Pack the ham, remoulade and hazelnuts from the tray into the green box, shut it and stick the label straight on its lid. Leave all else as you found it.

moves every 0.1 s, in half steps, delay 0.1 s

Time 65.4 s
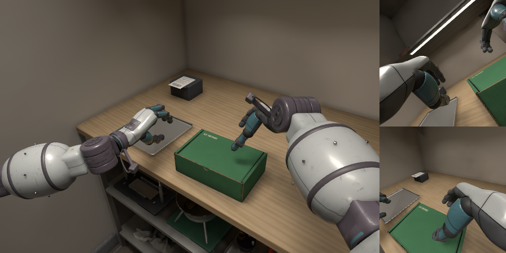C534 R531627424452585520535498594090t521503654i530613654m506613655e559591274 L469632453543563565462578450042t521473653i530411655m506410655e323634384

R512496487494478469500 L489518613501504496500e507484521
R510498486494478469500 L490518611e513484522
R511498484494478469500 L489516613502502499500e521488522
R511498484494478469500 L492516612503502497500e530494519
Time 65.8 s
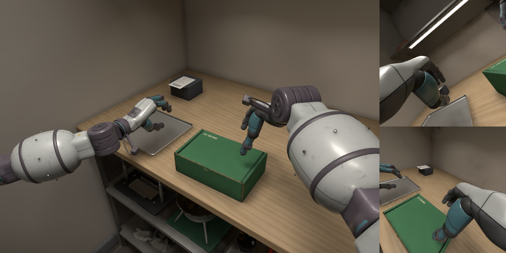C534 R534626421468594510519496598090t521503654i530613654m506613655e560585276 L467636476546562564462579451042t521473653i530411655m506410655e325631389

R511500482494478469500 L492516612503502497500e534498520
R511496484494478469500 L491512614501502496500
R511498484493478471500 L491512614501502498500
R508498488494482476500 L489510613502502499500
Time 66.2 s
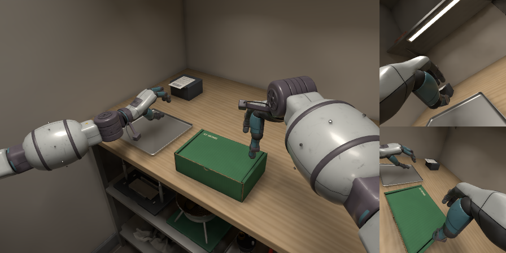C534 R538627417489599503503497600090t521503654i530613654m506613655e562581277 L465638500548560564463580453042t521473653i530411655m506410655e333630393

R505500489495486480500 L490506611503502497500
R504502493497492489500 L490510609
R502498499499496496500 L492506610501502496500
L498506603
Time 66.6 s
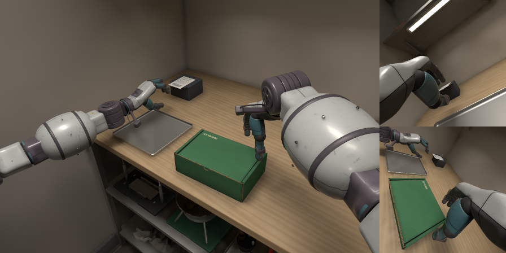C534 R539626415500600500494500600090t521503654i530613654m506613655e562579277 L463639522550558564464581455042t521473653i530411655m506410655e346630397

L507514593
L516514569
L522516541
L518510517
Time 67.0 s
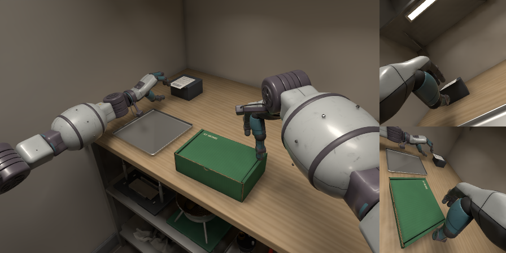C534 R539626415500600500494500600090t521503654i530613654m506613655e562579277 L464642540551558564464582455042t521473653i530411655m506410655e364628400

L509504505
hold
hold
hold
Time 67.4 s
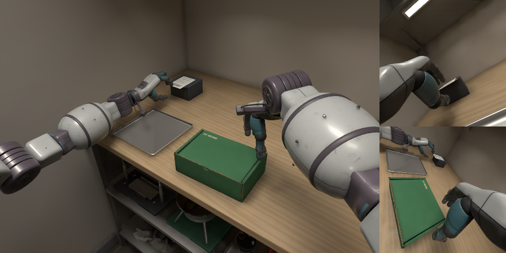C534 R539626415500600500494500600090t521503654i530613654m506613655e562579277 L465642541551558564464582455042t521473653i530411655m506410655e366628400

hold
hold
L502500499
hold
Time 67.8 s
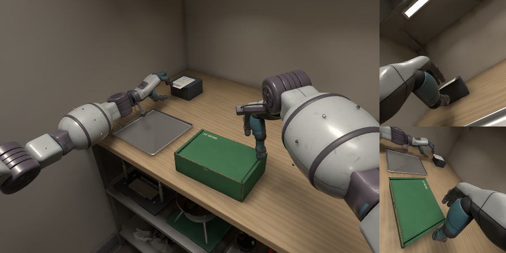C534 R539626415500600500494500600090t521503654i530613654m506613655e562579277 L466642541551558564464582455042t521473653i530411655m506410655e366628400

hold
hold
L508500508t500496500i500502500m500503500
L517498519t500494500i500505500m500505500
L527498528m500505500e566482508
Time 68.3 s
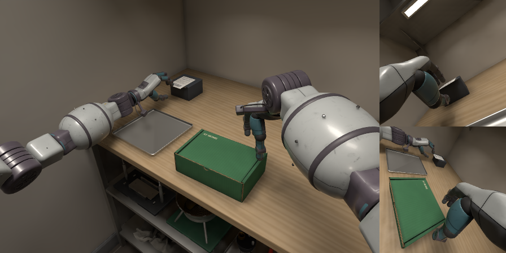C534 R539626415500600500494500600090t521503654i530613654m506613655e562579277 L467642542551557564464582455037t521470653i530413655m506413655e370628401

L532498536t500496500i500505500m500505500e580474512
L534500536500500500500t500496500i500505500m500505500e583464515
L530500535i500505500m500505500e574458518
L522500527t500496500i500505500m500505500
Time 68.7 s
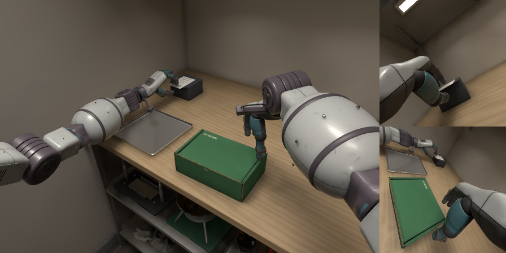C534 R539626415500600500494500600090t521503654i530613654m506613655e562579277 L474642549552557564464582455025t522465653i530420655m506420655e386621404

L516498519t500496500i500505500m500505500
L506498510t500496500i500505500m500505500
L503492503t500496500i500505500m500505500
L500494500t500496500i500505500m500505500
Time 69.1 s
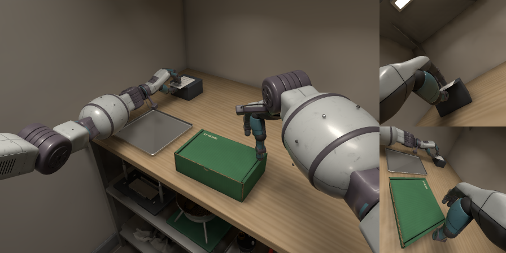C534 R539626415500600500494500600090t521503654i530613654m506613655e562579277 L475641552551557564464582455014t522460653i530426655m506426655e390617406

L500490500t500496500i500505500m500505500
Lt500496500i500506500m500506500
Lt499496500i500506500m500506500
Lt499495500i500505500
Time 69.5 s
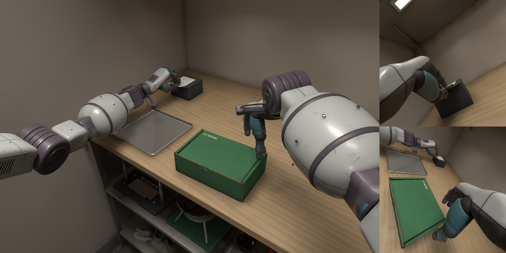C534 R539626415500600500494500600090t521503654i530613654m506613655e562579277 L476640552551557564464582455002t522456653i530433655m506433655e390617406

Lt500495500m500501500
Lt500497499i500503499m500502499
Lt501492497i500506497m500504498
Lt502488495i500510496m500506497
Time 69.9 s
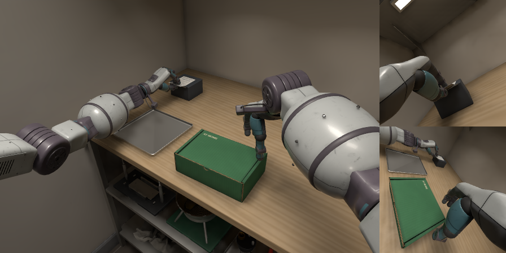C534 R539626415500600500494500600090t521503654i530613654m506613655e562579277 L476640552551557564464582455000t521453653i530434655m506434655e390617406

L498502501t502488496
Lt501488496i499510496m501507497
hold
Lm501506497
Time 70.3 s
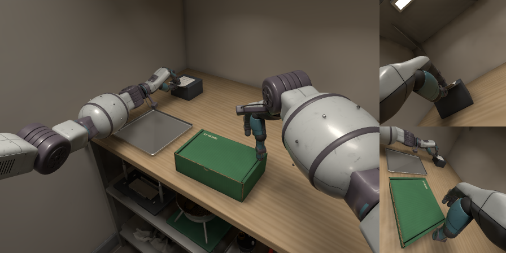C534 R539626415500600500494500600090t521503654i530613654m506613655e562579277 L476640552551557564464582455000t522452653i530435654m506435655e390617406

hold
hold
R498500499t500501500i500495501m500497500 L496494499
R498502501t500503500i500494501m500495500 L495482496
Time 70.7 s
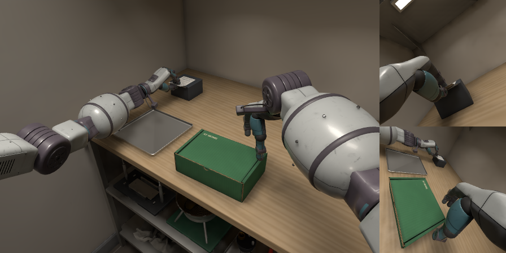C534 R539626415500600500494500600089t521503654i530612655m506613655e562579277 L476640552551557564464582455000t522452653i529435654m506435655e390617406

R498502501i500495500m500495500 L491458493
R496502501t500503500i500497500m500495500 L490440491
R496502501t500503500i500497500m500495500 L491424489
R495504503i500496500m500495500 L494422486
